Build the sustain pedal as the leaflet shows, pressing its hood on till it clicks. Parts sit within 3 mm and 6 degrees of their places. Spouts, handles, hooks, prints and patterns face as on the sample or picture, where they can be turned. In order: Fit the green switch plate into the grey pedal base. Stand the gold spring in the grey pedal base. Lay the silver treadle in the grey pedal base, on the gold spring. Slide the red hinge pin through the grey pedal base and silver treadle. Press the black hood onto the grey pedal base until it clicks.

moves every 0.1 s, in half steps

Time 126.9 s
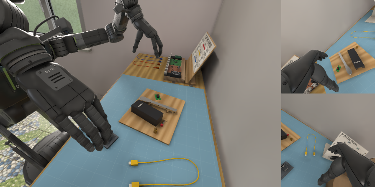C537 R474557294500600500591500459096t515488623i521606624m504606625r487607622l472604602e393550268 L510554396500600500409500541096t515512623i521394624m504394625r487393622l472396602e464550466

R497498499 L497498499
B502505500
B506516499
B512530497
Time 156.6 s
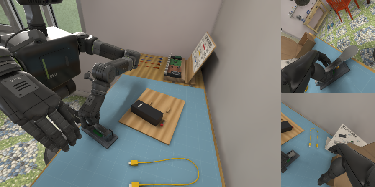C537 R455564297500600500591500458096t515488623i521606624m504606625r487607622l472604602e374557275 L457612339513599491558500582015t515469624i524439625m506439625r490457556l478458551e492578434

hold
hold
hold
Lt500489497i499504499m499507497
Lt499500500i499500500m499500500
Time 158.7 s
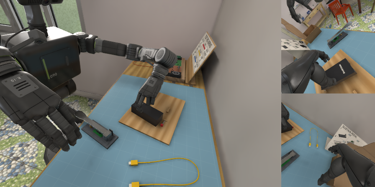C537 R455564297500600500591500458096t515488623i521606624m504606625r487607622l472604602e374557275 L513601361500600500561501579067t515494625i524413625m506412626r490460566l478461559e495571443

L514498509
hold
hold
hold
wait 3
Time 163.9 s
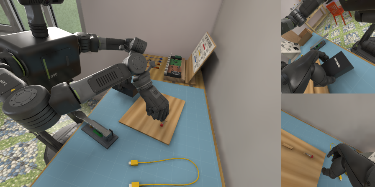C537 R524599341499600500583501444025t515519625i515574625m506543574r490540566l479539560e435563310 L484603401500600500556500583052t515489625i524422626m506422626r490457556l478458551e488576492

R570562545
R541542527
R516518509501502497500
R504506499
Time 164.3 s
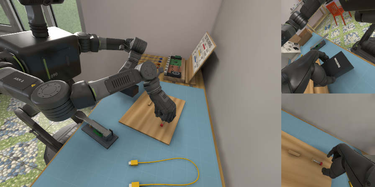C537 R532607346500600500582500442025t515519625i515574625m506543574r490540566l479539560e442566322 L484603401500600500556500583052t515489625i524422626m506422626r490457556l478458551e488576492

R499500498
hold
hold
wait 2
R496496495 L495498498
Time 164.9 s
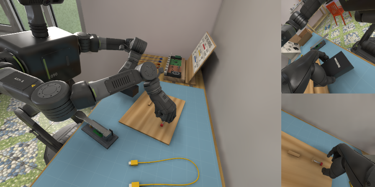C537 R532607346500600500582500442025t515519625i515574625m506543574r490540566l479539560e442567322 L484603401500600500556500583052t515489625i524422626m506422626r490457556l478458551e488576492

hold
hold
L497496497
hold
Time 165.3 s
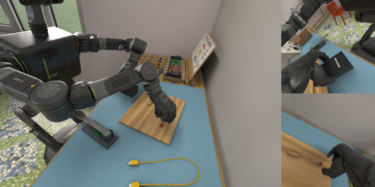C537 R532607345500600500582500442025t515519625i515574625m506543574r490540566l479539560e442567322 L484603401500600500556500583052t515489625i524422626m506422626r490457556l478458551e488576492

L497496499
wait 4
R496512500t500507500i500494500
R496528500i500489500
R497542499t500507500i500495500 L497498499
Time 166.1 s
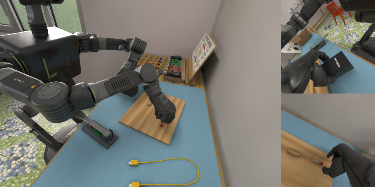C537 R532610346500600500582500442018t515524625i515569626m506543574r490540566l479539560e441568321 L484603401500600500556500583052t515489625i524422626m506422626r490457556l478458551e488576492

R497542499t500506500i500494500
R497536499t500505500
R497524499t500504499i500494499l500500499
R497510499499500498500t500502500i500499500l500499500
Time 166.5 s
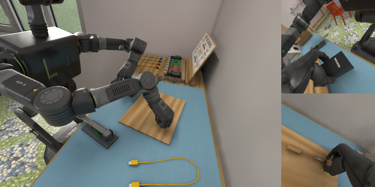C537 R532617345500600500582500442009t515530625i515563625m506543574r490540566l479539560e441572321 L484603401500600500556500583052t515489625i524422626m506422626r490457556l478458551e488576492

hold
Rl501500500
Rt500502500i500497500
Rt500505500i500494500
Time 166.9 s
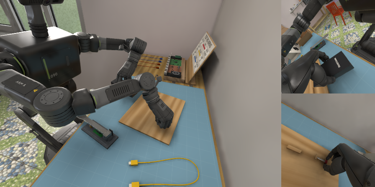C537 R532618346500600500582500442006t515531625i516562626m506543574r490540566l479539559e441572321 L484603401500600500556500583052t515489625i524422626m506422626r490457556l478458551e488576492

Rt500506500
Rt500505500i501494500
Rt500502499i500497499
Rt500506498i501493498m500500499r500500499
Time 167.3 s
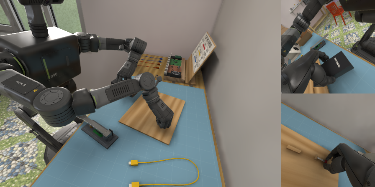C537 R532617345500600500582500442002t515534625i516558626m506543574r490540566l479539559e441572321 L484603401500600500556500583052t515489625i524422626m506422626r490457556l478458551e488576492

Rt501510496i502489496m500500497r500500497l500500497
Rt501513496i502488496
Rt501512496m500500497r500500497
Ri502487495m500500497r500500497l501501498
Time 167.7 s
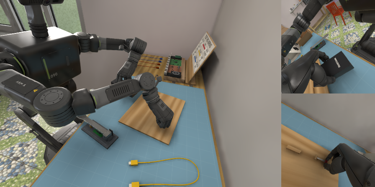C537 R532618345500600500582500442000t515536624i516558626m506544571r490540563l479539556e441572321 L484603401500600500556500583052t515489625i524422626m506422626r490457556l478458551e488576492

Rm500500497l501501498
Rm500500497r500500497l501501498
Ri502488496m500500497r500500497l500500498
hold
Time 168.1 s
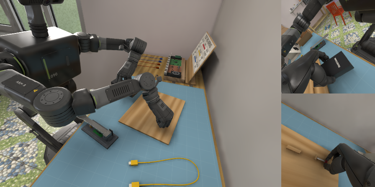C537 R532618345500600500582500442000t515535624i516557626m506544567r490540559l479540554e441572321 L484603401500600500556500583052t515489625i524422626m506422626r490457556l478458551e488576492

R493492499t502512496m500500497r500501497l500500498e500506500
R487478494
R465456484500502500500m500500497l500501498
R433430469
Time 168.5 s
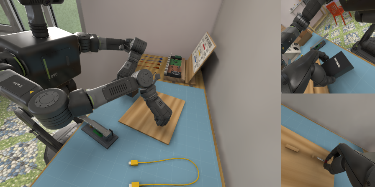C537 R528612344500600500581499442000t515535624i516557626m506544564r490541557l479541552e440571318 L484603401500600500556500583052t515489625i524422626m506422626r490457556l478458551e488576492

R402432455500502500500m500501498r499501499l500501499
R381452444500502500500 Li498524494m500522493
R373478441501502502500
R368492441499504503500r500502499
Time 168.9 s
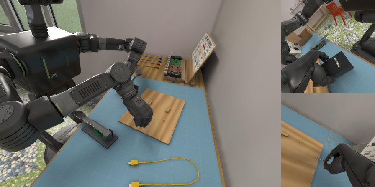C537 R505604333501600499580499441001t515535624i516557626m506545563r490542556l478541551e426568299 L484603401500600500556500583052t515489625i524422625m506422626r490457556l478458551e488576492

R368498441
R367500442501504502500e397514425
R370500440
R374500443501502502500
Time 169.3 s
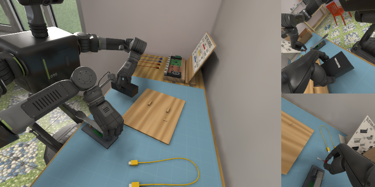C537 R480604321501600499579498439001t515535624i516557626m506545563r490543556l478542551e406570284 L484603401500600500556500583052t515489625i524422625m506422626r490457556l478458551e488576492

R393512453499502503500
R419530466
R452540478
R477536492
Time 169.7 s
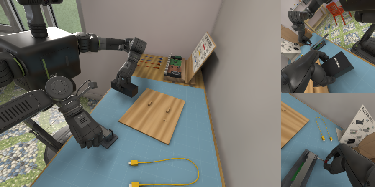C537 R465610315500600499579499438001t515535624i516557626m506545563r490543556l478542551e389572277 L484603400500600500556500583052t515489625i524422625m506422626r490457556l478458551e488576492

R493524499
hold
hold
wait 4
R499498503
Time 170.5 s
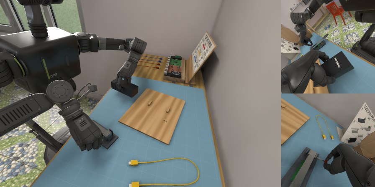C537 R465612315500600499579499438001t515535624i516557626m506545563r490543556l478542551e388573277 L484603400500600500556500583052t515489625i524422625m506422626r490457556l478458551e488576491

hold
Lt505456487
hold
hold
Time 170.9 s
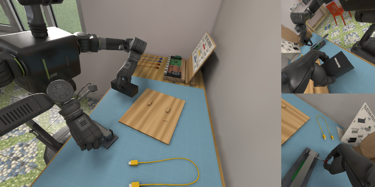C537 R465612315500600499579499438001t515535624i516557626m506545563r490543556l478542551e388573277 L484603400500600500556500583052t515489625i524422625m506422626r490457556l478458551e488576491

hold
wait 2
R501498502502504499500
R504496505502508499500
R506496509502508499500
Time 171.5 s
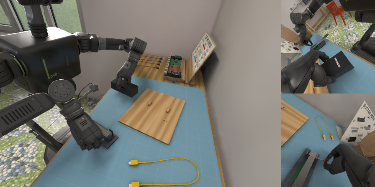C537 R466612316500600500577500436001t515535624i516557626m506545563r490543556l478542551e389573277 L484603400500600500556500583052t515489625i524422625m506422626r490457556l478458551e488576491

R506496510
R504498511
R504498511
R505498513
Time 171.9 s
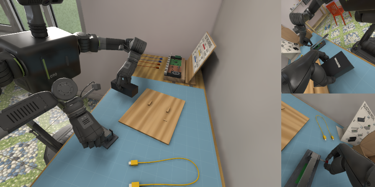C537 R467612317500600500576500435001t514536624i516557626m506545563r490543556l478542551e391574278 L484603400500600500556500583052t515489625i524422625m506422626r490457556l478458551e488576491

R508498514
R508498514
R506498510t501507498
R504498509
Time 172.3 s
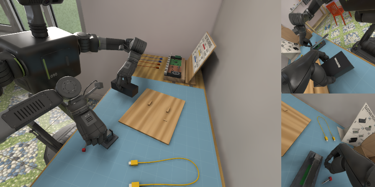C537 R469612320500600500576500435000t515541623i517551624m506545563r490543556l478542551e394574279 L484603401500600500556500583052t515489625i524422625m506422626r490457556l478458551e488576491

R503498507t500499502i500500502m500499512r500497511l501498509
Rt500500502
Rt500502501i500498500
Ri500498499r500500502
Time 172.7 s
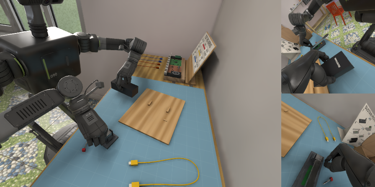C537 R469612320500600500576500435000t515539625i517551625m506544574r490540566l479539560e396574280 L484603401500600500556500583052t515489625i524422625m506422626r490457556l478458551e488576491

R488496496500488500500t500501500i500502501
R475496491500472500500t500494500i499510501
R462494485500458500500t500487500i498517501
R455494486500450500500t500486499i498517499
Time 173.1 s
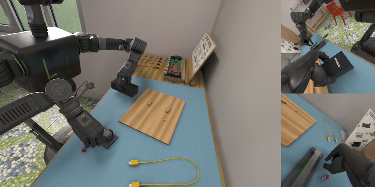C537 R464612318500600499588500452007t515531625i516561627m506544575r490540566l479539560e387573277 L484603401500600500556500583052t515489625i524422625m506422626r490457556l478458551e488576492

R455494484500448500500
R455496484502446499500i500506499
R459494484502450499500i500502500
R462494485500454500500
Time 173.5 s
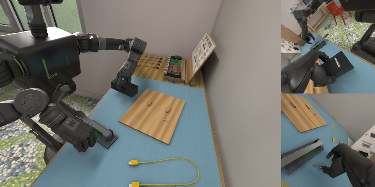C537 R456611315500600500599500485018t515524624i515569625m507544575r490540566l479539560e368571274 L484603400500600500556500583052t515489625i524422625m506422626r490457556l478458551e488576491

R472494490500468500500
hold
hold
hold
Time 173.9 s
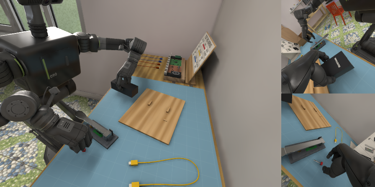C537 R454611314500600500600500495018t515524624i515569625m507544575r490540566l479539560e361570274 L484603400500600500556500583052t515489625i524422625m506422626r490457556l478458551e488576491

hold
Lm499521494
hold
hold
R497512503t500505500i500496500
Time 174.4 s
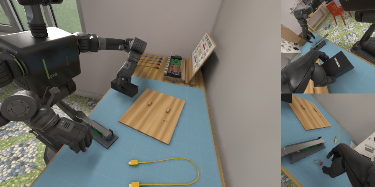C537 R454611314500600500600500495018t515524624i515569625m507544575r490540566l479539560e361570274 L484603400500600500556500583052t515489625i524422625m506422626r490457556l478458551e488576491

R497524503500502500500
R496534501i500496500
R498534501500502500500
R498530501t501506499i501494499m500500498r500500498l500500498
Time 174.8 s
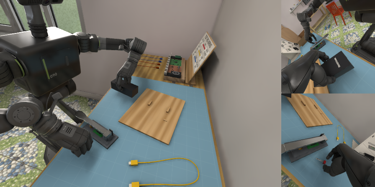C537 R453618314500600500600500494010t515529624i515565625m507544575r490540566l479539560e361572275 L484603400500600500556500583052t515489625i524422625m506422626r490457556l478458551e488576491

R499520503t500499500i500499500m499500500r500499500l500499500
R499510503t500503499i500496499m500500499r500500499l500500499
Rt499499501i499501501m500500501r500500501l500500501
Rt500502500i500498500
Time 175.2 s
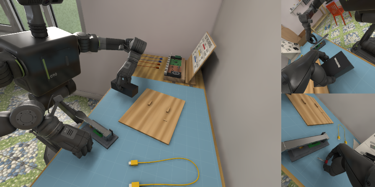C537 R453620314500600500600500494007t515531624i515561625m506544574r490540565l479539559e361573275 L484603400500600500556500583052t515489625i524422625m506422626r490457556l478458551e488576491

Rt501506499i501494499m500500498r500501498l500500498
Rt501510497i502490497m500500497r500500497l501500497
Rt501510497i502490497m500500497r500500497
Ri501492497m500500497r500500497l501501498
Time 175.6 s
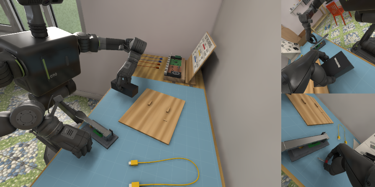C537 R453620314500600500600500494001t516535623i517558624m506544571r490540563l479539557e361573275 L484603400500600500556500583052t515489625i524422625m506422626r490457556l478458551e488576491

Rm500500497r500500497l500500498
Rm500500497l500500498
Rm500500497r500500497l500500498
Rm500500497l500501498
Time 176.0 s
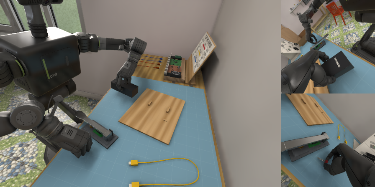C537 R453620314500600500600500494001t516535623i516558624m507544567r490540559l479540554e361573275 L484603400500600500556500583052t515489625i524422625m506422626r490457556l478458551e488576491

hold
Rm500500497r500501498l500501498
R503490501500506500500
R509476501502514499500
R520462501504528500500m500501498r499501499l500501499
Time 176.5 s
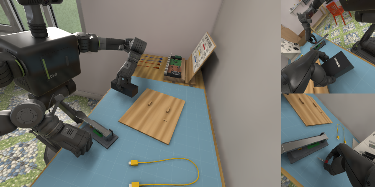C537 R454618314500600501599500490001t516535623i516558624m507544564r490541557l478541552e362572275 L484603400500600500556500583052t515489625i524422625m506422626r490457556l478458551e488576491

R531452503508546499500
R540460503510558498500
R544476502509562496500r500502499e580500507
R538496502507554497500
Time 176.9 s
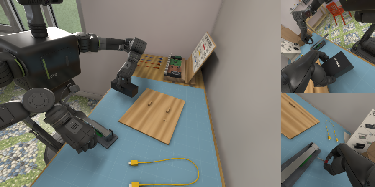C537 R460611315502600506592501461002t516535623i516558624m507545563r490542556l478542551e375573275 L484603400500600500556500583052t515489625i524422625m506422626r490457556l478458551e488576491

R527506502505540496500
R513510501503524497500
hold
hold
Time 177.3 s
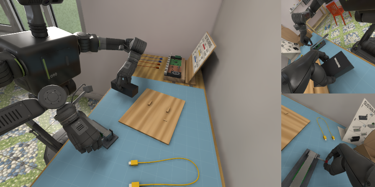C537 R466613315506599509579501439002t516535623i516558624m507545563r490543556l478542551e381574276 L484603400500600500556500583052t515489625i524422625m506422626r490457556l478458551e488576491

hold
Lt503456487m500521494
hold
hold
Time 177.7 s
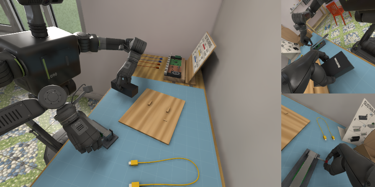C537 R466613315506599509579501439002t516535623i516558624m507545563r490543556l478542551e381574276 L484603400500600500556500583052t515489625i524422625m507422626r490457556l478458551e488576491

R500496504
R503496507501500502500
R504496511
R504498511
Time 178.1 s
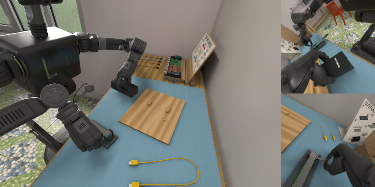C537 R466612316505599509579502439002t516535623i516558624m507545563r490543556l478542551e383574276 L484603400500600500556500583052t515489625i524422625m507422626r490457556l478458551e488576491

R504498511
R506498510
R506498510
R504498511
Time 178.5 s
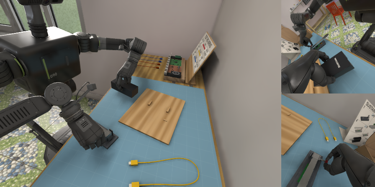C537 R468613318505599509579502439002t516535623i516558624m507545563r490543556l478542551e386574277 L484603400500600500556500583052t515489625i524422625m507422626r490457556l478458551e488576491

R504498511
R504498511
R506498510
R506496510
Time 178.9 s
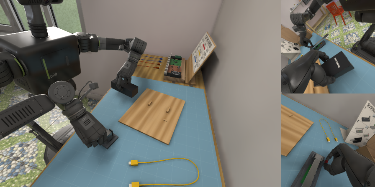C537 R469613320505599509579502439002t516535623i516558624m507545563r490543556l478542551e388575278 L484603400500600500556500583052t515489625i524422625m507422626r490457556l478458551e488576491

R506496510 Lt505456487i497524493
R506498510
R506498510
R506498510
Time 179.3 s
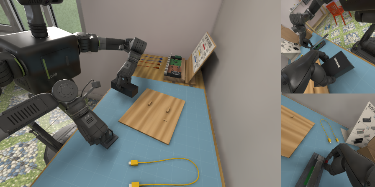C537 R471612322505599509579502439002t515535623i516558624m507545563r490543556l478542551e391575278 L484603400500600500556500583052t515489625i524422625m507422626r490457556l478458551e488576491

R506498509
hold
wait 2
Rt501504499i500496499
R499498503t500501500i500499500
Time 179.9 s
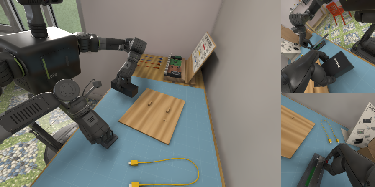C537 R471613323505599509579502439002t514535623i516557624m507545563r490543556l478542551e392575279 L484603400500600500556500583052t515489625i524422625m507422626r490457556l478458551e488576491

Rt500499500i500501500
Rt500498500i500502500
hold
R499494503
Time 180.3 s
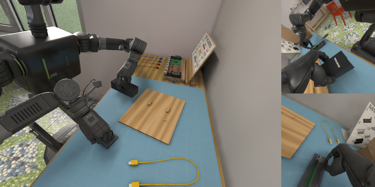C537 R471613323505599509579502439005t513532623i516560624m507545563r490543556l478542551e392575279 L484603400500600500556500583052t515489625i524422625m507422626r490457556l478458551e488576491

R498488501t501500500
R498478501
R498464501
R498454501
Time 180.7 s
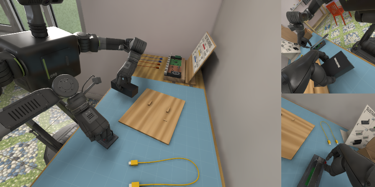C537 R471608323505599509579501439006t514532623i516560625m507545563r490543556l478542551e393574279 L484603400500600500556500583052t515489625i524422625m507422626r490457556l478458551e488576491

R498456501t501499500i500501500m500500502r500499502l500499501
R498464501i499503501m500499507r500498506l501498505
R498480501t500498501m500499505r500498504l500499504
Rt500498501m500499507r500497504l501498504
